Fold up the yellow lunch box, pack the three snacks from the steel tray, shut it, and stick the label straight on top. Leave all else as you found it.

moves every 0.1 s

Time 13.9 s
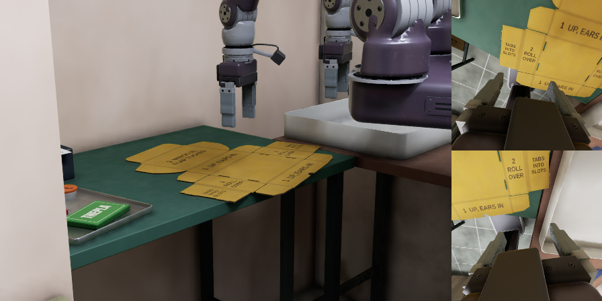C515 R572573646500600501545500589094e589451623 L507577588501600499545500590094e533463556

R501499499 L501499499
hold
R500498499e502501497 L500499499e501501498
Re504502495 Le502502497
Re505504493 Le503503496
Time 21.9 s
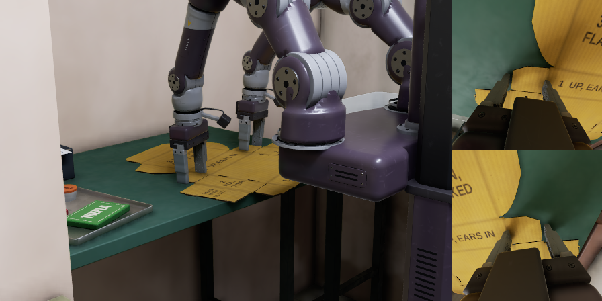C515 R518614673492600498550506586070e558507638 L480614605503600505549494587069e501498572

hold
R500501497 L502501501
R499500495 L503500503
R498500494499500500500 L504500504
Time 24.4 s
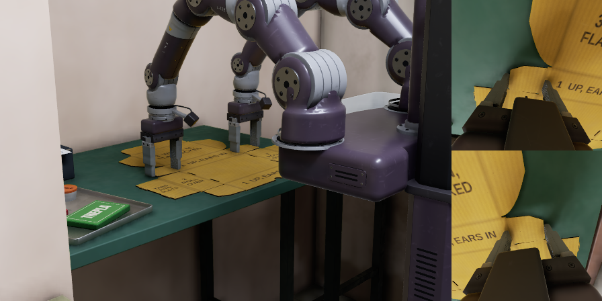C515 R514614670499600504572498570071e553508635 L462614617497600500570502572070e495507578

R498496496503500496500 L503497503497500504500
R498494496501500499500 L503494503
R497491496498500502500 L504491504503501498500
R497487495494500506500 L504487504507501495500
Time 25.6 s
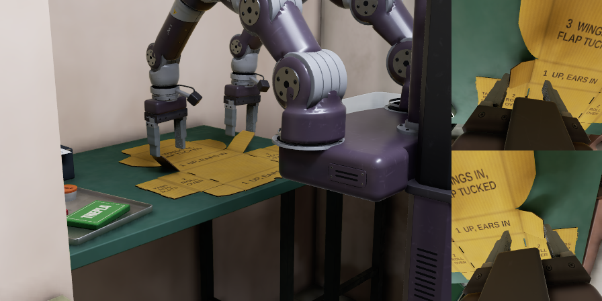C515 R511602667494600500571504570071e556501632 L465603620501600505570496571070e498501575

R505512504 L496512495
R506515505 L495515494
R505515504 L496515494
R505511504 L496511495
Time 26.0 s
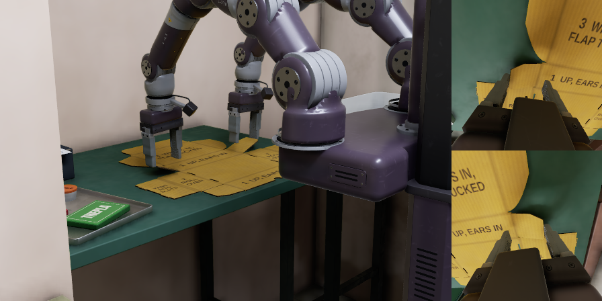C515 R514608670494600499571505570070e556504634 L462609617502600505570495571070e495503575

R505506504498500501479 L496506495502499498480
R506505505493500506500 L495505493506499493500
R507506505490500510500 L495506492510500490500
R503506501492500508500 L499506496508500492500
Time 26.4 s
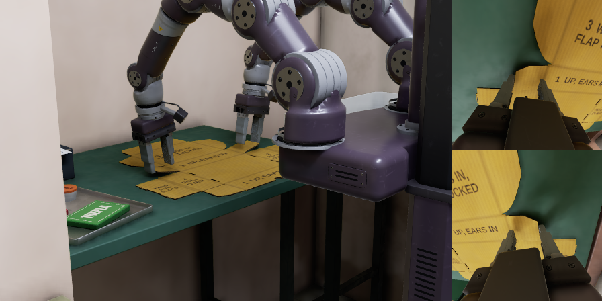C515 R516611672485598490570518569050e559506639 L460611615511598515569482570050e490506572

L499502498504500497500
L500499499
hold
hold
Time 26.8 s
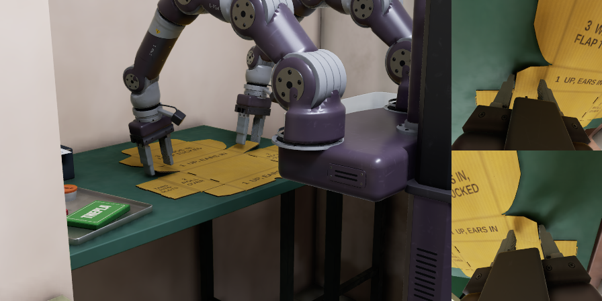C515 R516611672484598489570520569049e560507640 L460612615513598516569479570050e489506571

hold
R501500500498501505495 L500500499504499499495
R501500499497502509490 L500500499508499497490
R502499499497502510500 L500499499510499497500
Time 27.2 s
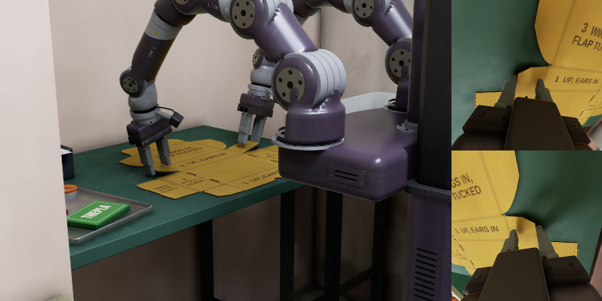C515 R517611673476596487569527567040e562506641 L459612615515596524567473569041e488506569

R501498497497502509500 L502498500509499497500
R498490496498501506500 L505490503506500497500
R494482492 L507481506
R491478489 L511477509
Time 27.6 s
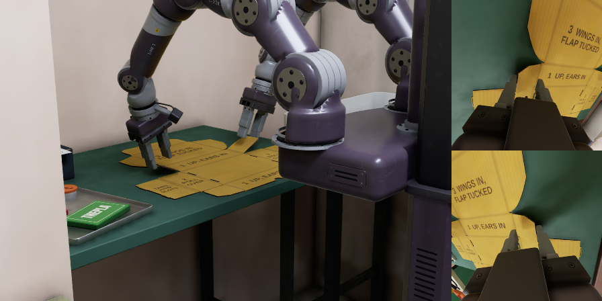C515 R516606671469594486568532566040e565504641 L460606616517594530566467567041e488503567

R488480486 L513479512
R486483484 L516483515
R484485482 L517485517
R482488481 L519488518501500500500
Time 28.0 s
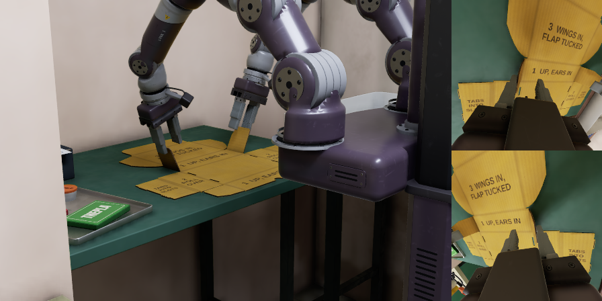C515 R509599665469594485568533566040e563499636 L467599623517594530566466567040e493499568

R480493479 L521493520
R480500478 L522500520
R480506479 L521506520
R483512481 L519511518
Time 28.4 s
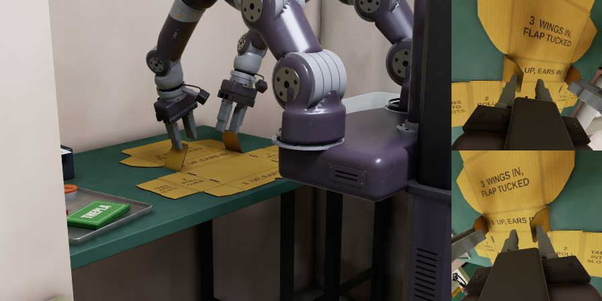C515 R501599657469594485568533566039e559499631 L475600630517594530566466567040e498499573

R486516484 L516515515
R489517488 L512517511
R492516491 L509516508
R496513494 L506514505
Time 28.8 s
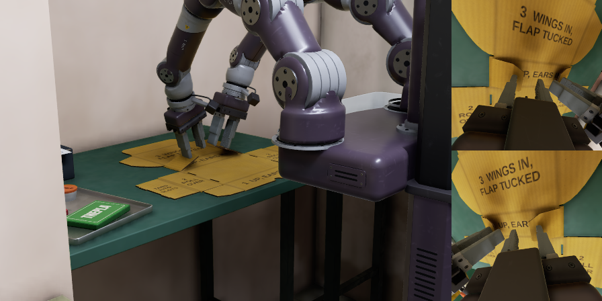C515 R495607652469594485568533566039e554504630 L480608636517594530566466567040e500504578

R498510497 L504510502
R499505498 L502505500
R501500499 L501500499
R503491502 L498491497
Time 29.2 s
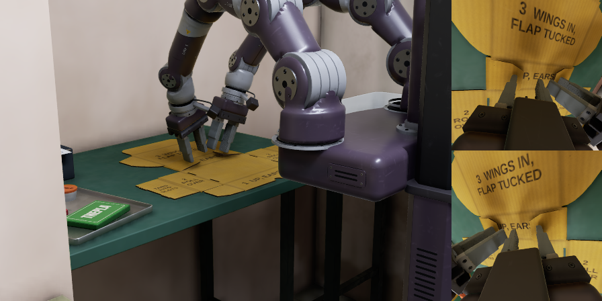C515 R495609651469594485568533566039e553505630 L481609636517594530566466567040e500505579

R507482505 L495482494
R511477509 L490477489
R515478513 L486477484499500501500
R519483517504500496500 L483482481496500504500
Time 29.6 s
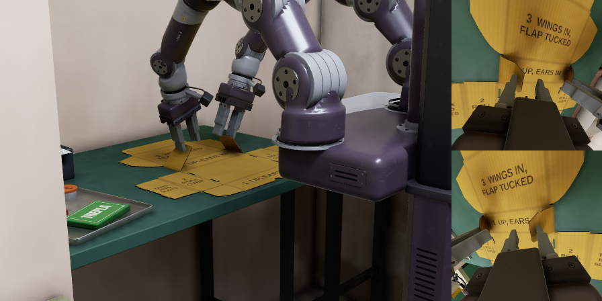C515 R500600656469594486568532566039e557500630 L476600631516594530567468567040e499500574

R522490518508500491504 L483490478492500507503
R530501509509500488500 L491501470488500509500
R539509498508499487506 L503509461487500509507
R544510485506499488500 L516510456488501506500
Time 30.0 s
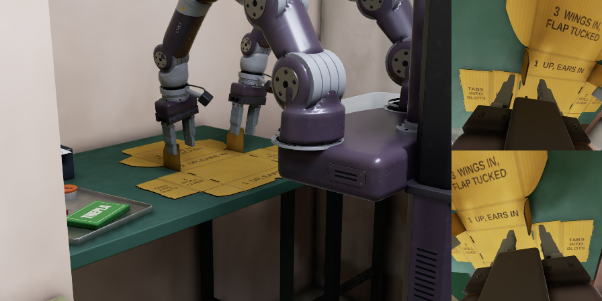C515 R514601658485599496571513569049e560495628 L473601617505599514570486571049e501495571

R546509476502499490507 L525508454490501502507
R545507473499500492500 L528507454493501499500
R545507473497500494507 L528507454494501497507
R545506473497499495500 L527506455495500496500
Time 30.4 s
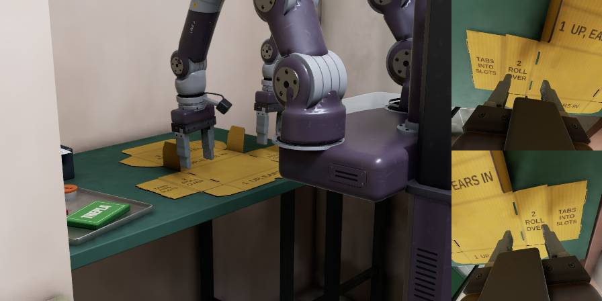C515 R533605647495600495572508569063e565490624 L485604598507600505570492571063e506490566

R546506473497499495507 L528506454495500496507
R546506473496500495500 L528506454495501497500
R543506474496500495500 L526505457495501497500
R527503484 L517503473
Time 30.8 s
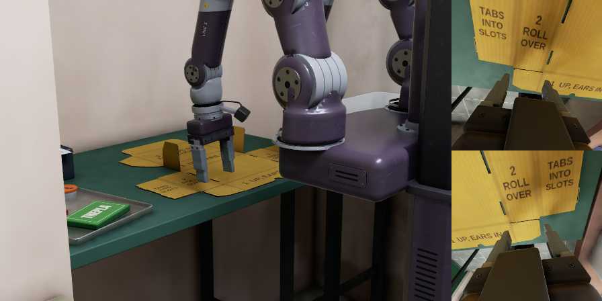C515 R550607636501599490572507569070e571487621 L495607580511599499571493571070e508486559

R510501494
L501500498
hold
hold
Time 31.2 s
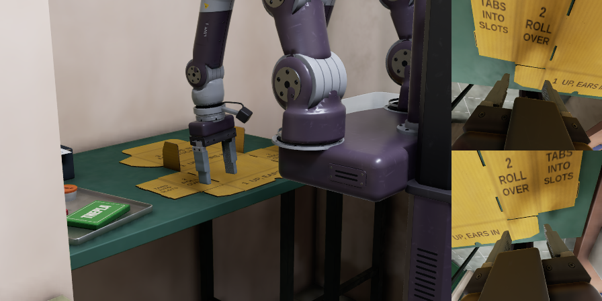C515 R551607636501599489572506569070e572487621 L496607579511599498571493571070e508486559

hold
R500510498 L502512500500500499500
R499520497 L503522500
R499519498 L502520500
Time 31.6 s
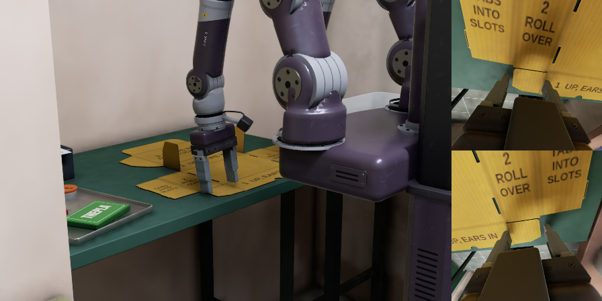C515 R551613635502599489572506569070e569490623 L497613579512599498570493571070e506490562

R500510499500500501500 L501510500501500500500
L501503499
hold
hold
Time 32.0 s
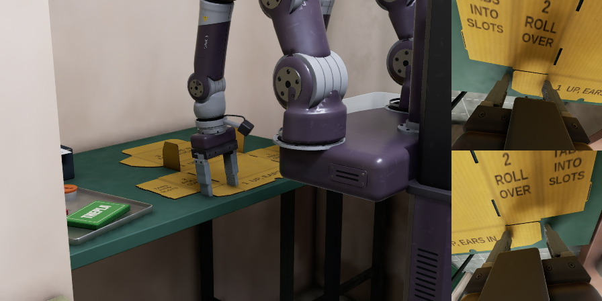C515 R551614635501600490572506570070e568491624 L496614579511599498570493571070e505491563

R499502497 L503502501500500499500
R498501495499501499500 L504501503499500500500
R497501494 L505501504
R497500495499500500500 L505500504
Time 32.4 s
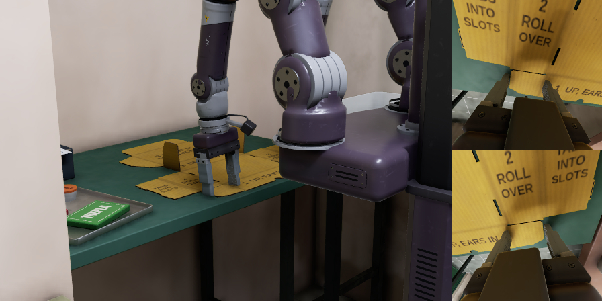C515 R550614634502600491572505569071e567491623 L498614580510599496570495571070e507491564

R498499496502500498500 L504499502499501501500
R499498498504500496500 L503498501496501504500
R499497498504500495500 L503497502495500504500
R499496498504500496500 L503496502497500504500
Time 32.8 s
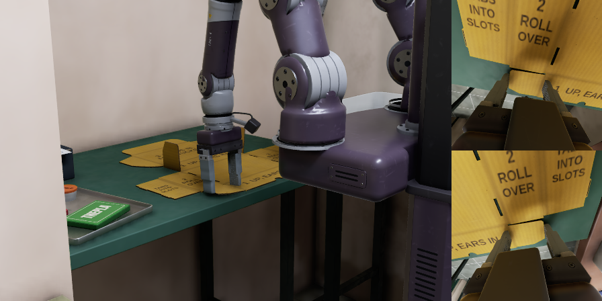C515 R550613634509599497572496569071e565491621 L498613581504599490571504571071e509490566

R498494497502500499500 L502494502
R498491497498500502500 L503491502502500498500
R497487496494500506500 L503487503505500494500
R496485496492500508500 L504485503508500492500
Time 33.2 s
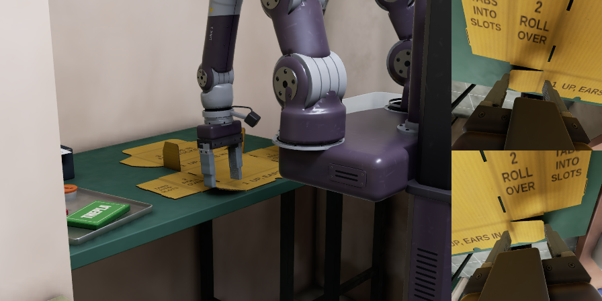C515 R549609633506600493572500569072e567488619 L498609581508599493571499571071e510488564

R495485495495500507500 L505485505
R494486494 L506486505503501498500
R493487492499499501500 L507487507
R493489492 L507489507
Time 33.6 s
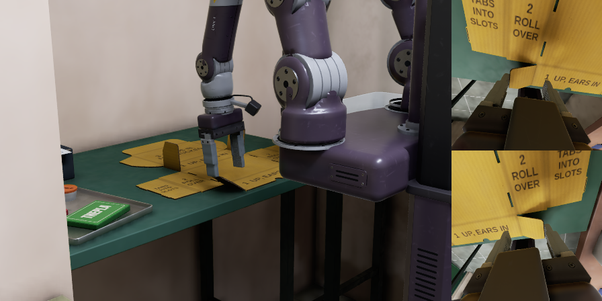C515 R547603631503600491572504569071e571484617 L500603583510599496571495571071e512484560

R495494494 L505493505
R498499497 L502499502
R502505502 L498505498
R505511505 L495510495
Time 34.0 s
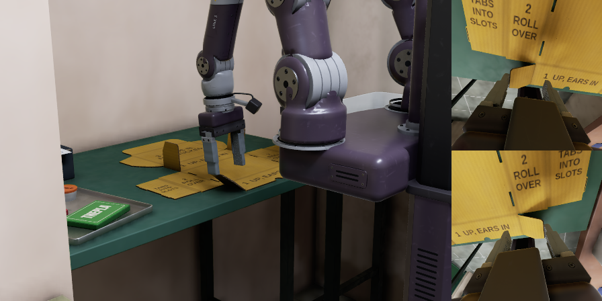C515 R548604632503600491572504569071e571484616 L500604583510599497571495570070e513483560

R505514506 L494514494501500499500
R505514505 L495514494
R505509504499500501500e496505511 L495510495e494505501
R506505504498500502479e499501506 L496505494501500498480e490503501
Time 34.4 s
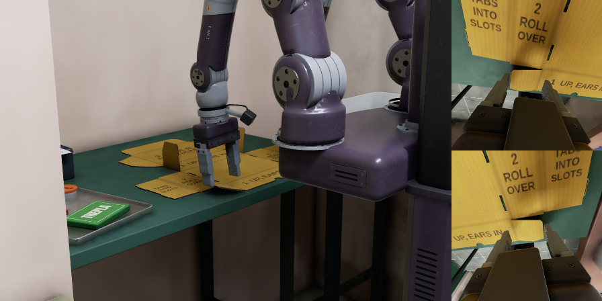C515 R549608634502599490572505569070e569487621 L498609581511599497571494571070e509487561

R507505505494500506500e508505515 L495505492506500494500
R506506505490500510500 L495507493510500490500
R502506502492500509500 L497506497508500492500
hold
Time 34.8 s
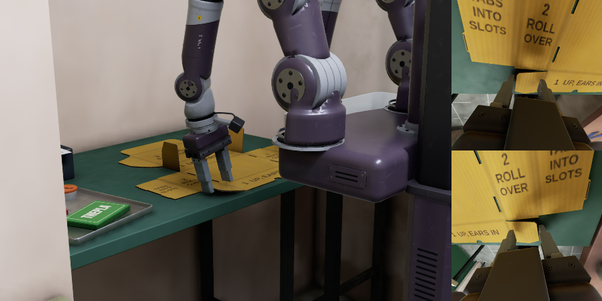C515 R552611636491598480571520568049e573490627 L495611579522597507569479569050e502490557

R501499499
hold
L501499499
hold
hold
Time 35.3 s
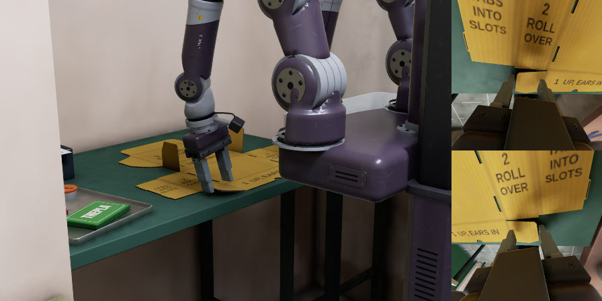C515 R552611636491598480571520568049e574490627 L496611579521597507569480569050e502490557

R500500500494500505490 L501500498506500495490
R500499499490499510500 L502499498510499490500
R497491496492499508500 L505491503508499492500
R494482493 L508482507
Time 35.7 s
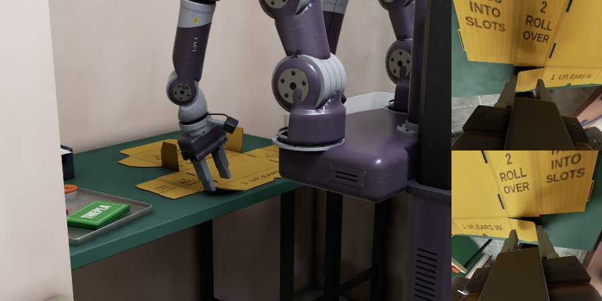C515 R552608636483594471567532566041e577491630 L496608579530594517566467567041e500491553

R491479488 L512478510
R488481485 L514480512
R485484483 L517483515
R483484483 L517485517
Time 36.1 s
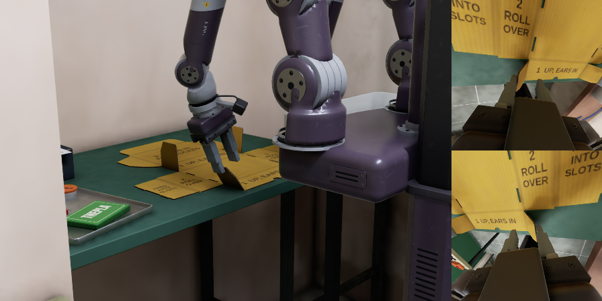C515 R546600630483594471568532566040e578485623 L502600584530594517566467567040e507485552

R482488480 L519488519
R481493479 L520493520
R481500479 L521499521
R481506480 L521505520
